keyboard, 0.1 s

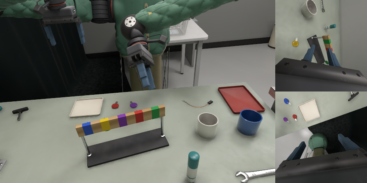R -293 230 705, 0 100 0, -100 0 8, 110. L 6 321 492, 18 65 -74, -34 -66 -67, 42. Camera 475, -5 57 82, 100 9 0

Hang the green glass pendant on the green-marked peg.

L> a10 f4 k1 e2 l3
